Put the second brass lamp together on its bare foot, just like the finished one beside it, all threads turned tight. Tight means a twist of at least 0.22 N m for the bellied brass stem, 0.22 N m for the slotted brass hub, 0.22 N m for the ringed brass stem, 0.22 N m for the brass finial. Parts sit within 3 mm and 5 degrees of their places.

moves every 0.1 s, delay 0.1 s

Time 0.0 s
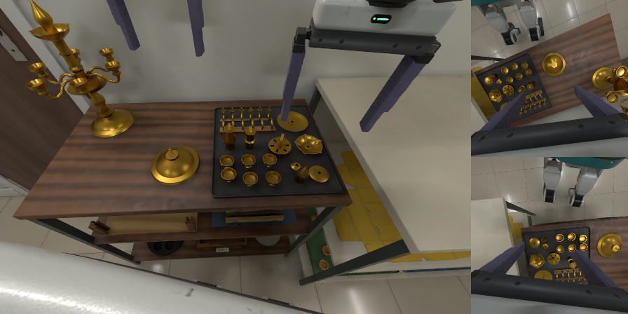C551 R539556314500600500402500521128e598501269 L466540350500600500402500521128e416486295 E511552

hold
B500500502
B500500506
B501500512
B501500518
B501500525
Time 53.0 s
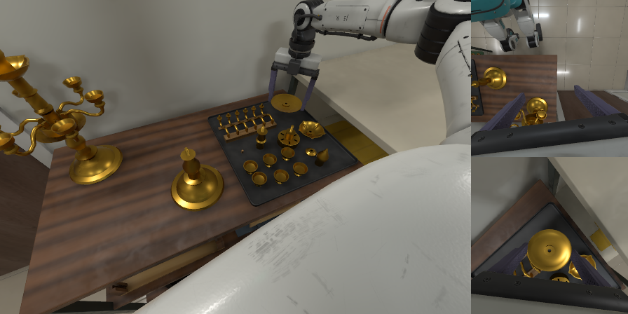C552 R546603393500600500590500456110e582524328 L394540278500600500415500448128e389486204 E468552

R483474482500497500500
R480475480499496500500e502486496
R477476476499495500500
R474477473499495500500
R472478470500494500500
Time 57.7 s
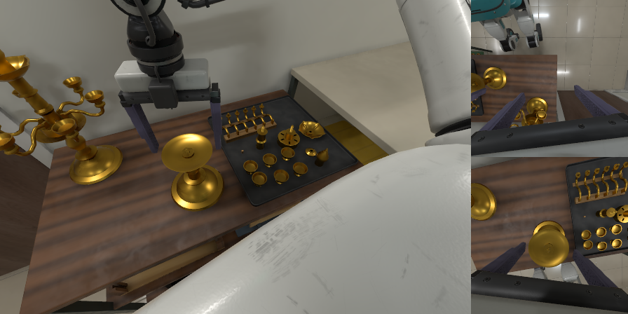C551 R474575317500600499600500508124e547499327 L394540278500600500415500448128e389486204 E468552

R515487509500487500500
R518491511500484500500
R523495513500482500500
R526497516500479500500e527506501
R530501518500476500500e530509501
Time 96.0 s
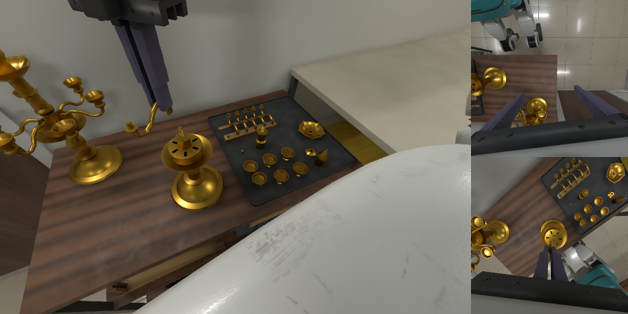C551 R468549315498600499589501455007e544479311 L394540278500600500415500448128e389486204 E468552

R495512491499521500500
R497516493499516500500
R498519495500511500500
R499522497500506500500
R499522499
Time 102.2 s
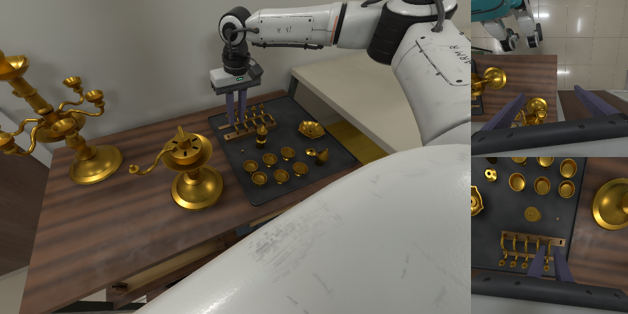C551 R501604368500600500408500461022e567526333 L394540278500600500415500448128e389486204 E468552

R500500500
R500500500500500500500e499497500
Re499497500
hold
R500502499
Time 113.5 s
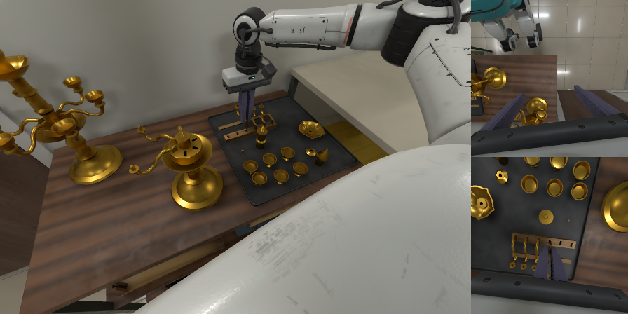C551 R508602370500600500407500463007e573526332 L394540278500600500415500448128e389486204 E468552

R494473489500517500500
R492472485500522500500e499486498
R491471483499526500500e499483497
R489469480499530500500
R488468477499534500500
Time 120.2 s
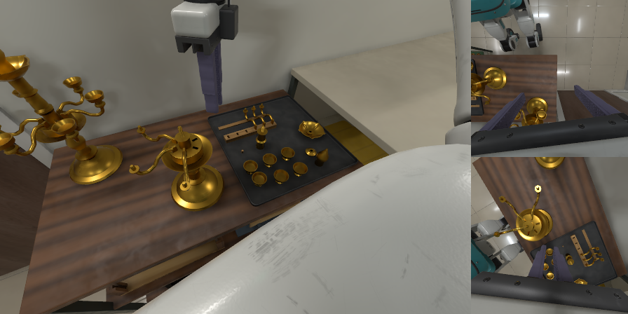C551 R490562333499600498513502599019e564498325 L394540278500600500415500448128e389486204 E468552

R521526535501449500503e515521506
R522529536501447500500e515523506
R523531537501446501500e515524505
R523534538501445501500e513523504
R523535538501445500500e511522503
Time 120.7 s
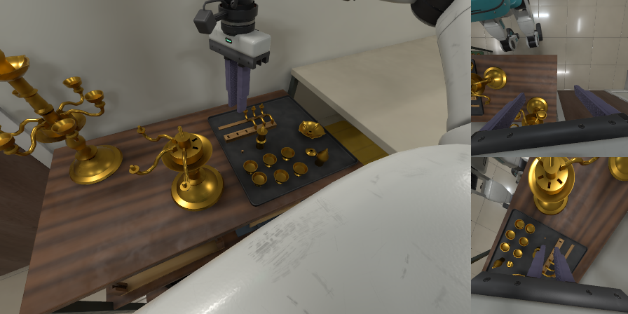C551 R502577352500600498425501566022e573511329 L394540278500600500415500448128e389486204 E468552

R522536537501446500500e507520503
R521537535501448500500
R519535531501455500500
R516531526501463500500
R510525517501475500500
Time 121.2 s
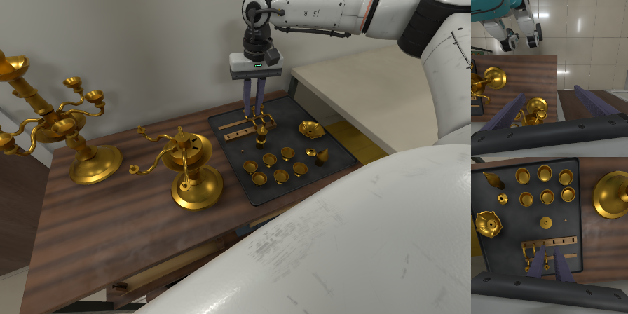C552 R514597371500600499402500479022e577523330 L394540278500600500415500448128e389486204 E468552

R505519509501486500500
R501510504501494500500
R500503501
hold
hold
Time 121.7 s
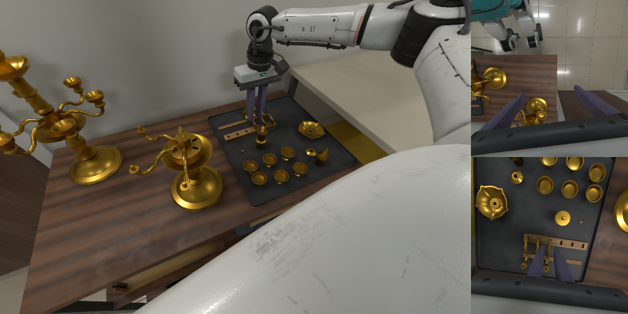C551 R516604374500600500408500461022e576527331 L394540278500600500415500448128e389486204 E468552

R500509499
R500518499
R500518499
R500512499
R500506500
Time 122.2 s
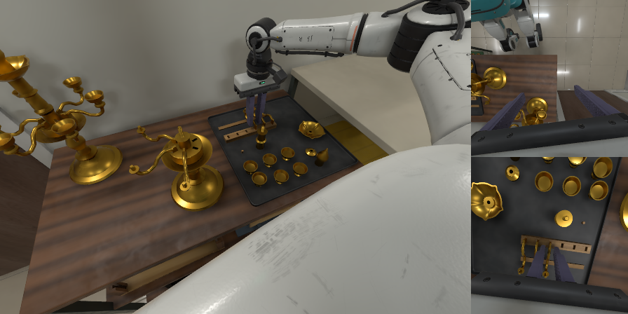C552 R516610374500600500408500461022e576529331 L394540278500600500415500448128e389486204 E468552

hold
hold
hold
R500500500500500500478
hold
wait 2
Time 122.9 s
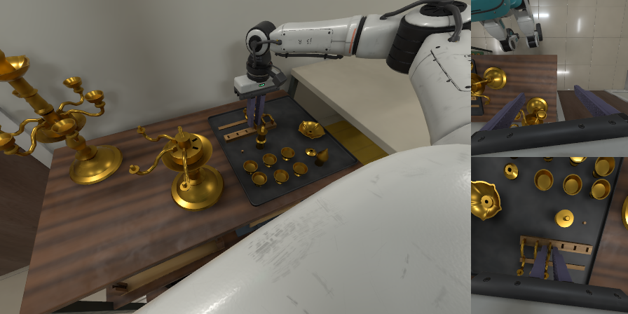C551 R516611374500600500408500461008e576529331 L394540278500600500415500448128e389486204 E468552

hold
hold
R500493500
R500480499
R498471497e502486498
R494471493500501500500
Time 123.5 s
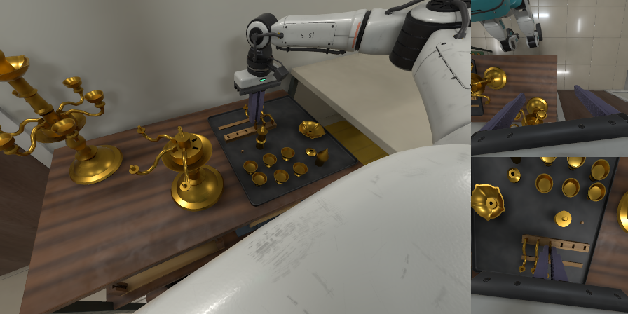C552 R516606374500600500408500461007e577528331 L394540278500600500415500448128e389486204 E468552

R488471488500502500500
R483469482500502500500
R477467475500503500500
R471464468500504500500
R467463464500505500500
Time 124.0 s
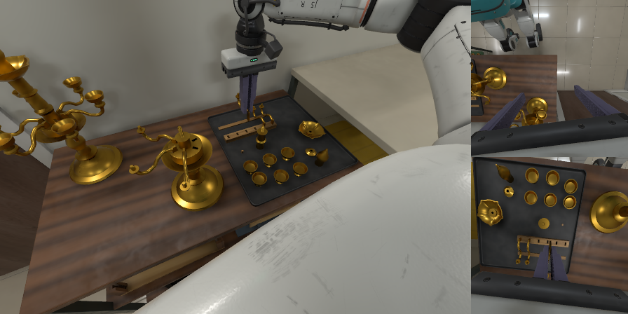C551 R507588364500600501406500465007e575521330 L394540278500600500415500448128e389486204 E468552

R465464462500505500500e478479500
R464465461500505500500e475478499
R463467460500505500500e473477497
R463469459500505501500
R462470459499506501500
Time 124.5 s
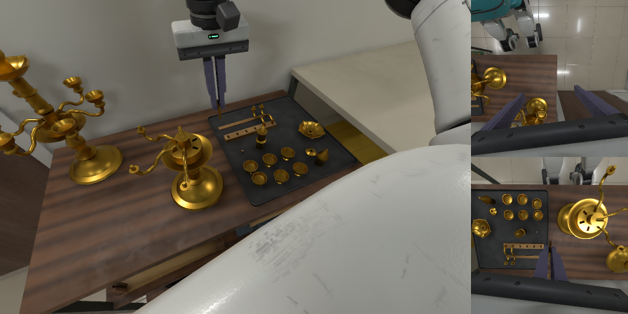C551 R487569343501600502403501474007e562509330 L394540278500600500415500448128e389486204 E468552

R465476462499505501500
R470483468500504500500
R480494477500503500500
R489506488e491497498
R496511496
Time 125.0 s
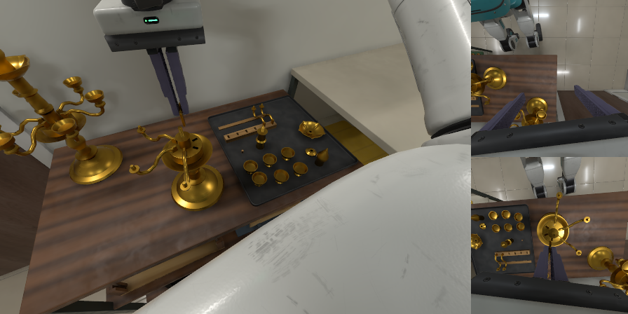C551 R472560326501600502402501482007e547501327 L394540278500600500415500448128e389486204 E468552

R499506499
hold
hold
R500505501500500501500
R500510501500500502500
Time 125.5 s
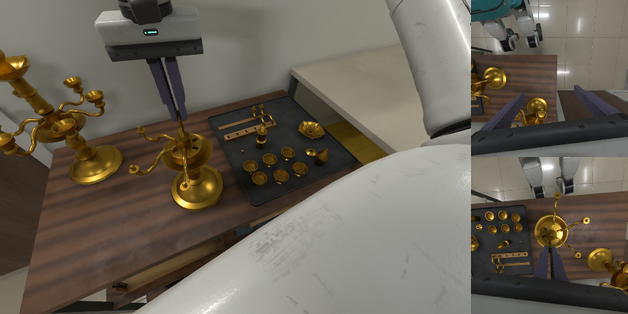C551 R471563326500600501402500482007e546501327 L394540278500600500415500448128e389486204 E468552

R500510500
R500508500
R500507500
R500507500
hold
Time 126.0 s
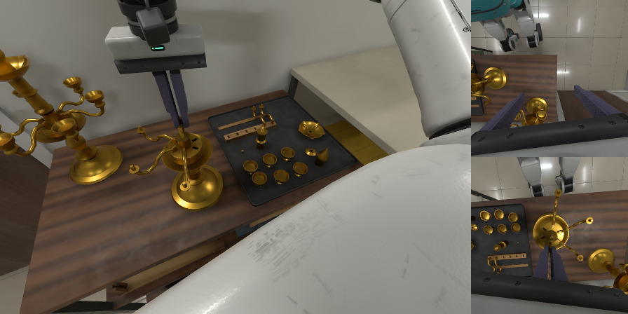C551 R471568326499600501402499482007e547504329 L394540278500600500415500448128e389486204 E468552

R500501500
hold
hold
R500504500
R500508500
R500510500
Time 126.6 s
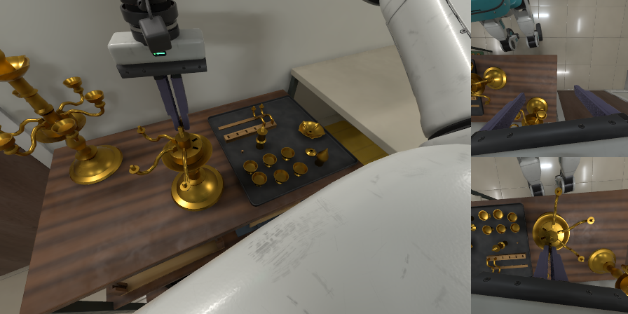C551 R471570326498600501402499482007e547505329 L394540278500600500415500448128e389486204 E468552

R500510500500499500512
hold
hold
R500500500
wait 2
R501488501
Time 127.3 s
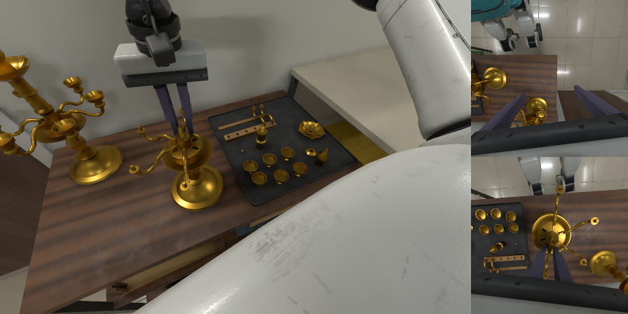C551 R471573326498600501402499481019e547506330 L394540278500600500415500448128e389486204 E468552

R503477503
R506477507
R511484511500499500500
R516491516500498500500
R520496520500497500500e519501501
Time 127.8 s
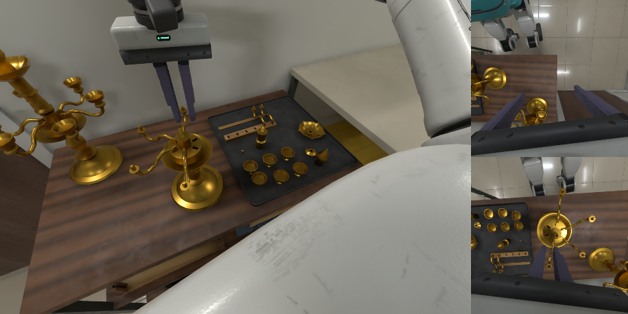C551 R473565328498600501402499481019e550504329 L394540278500600500415500448128e389486204 E468552

R525503525500497499500e522504501
R528508528500497499500e524509502
R532515532499496499500e527512502
R535519536500496499503e528515502
R538524538500496500500e529518501
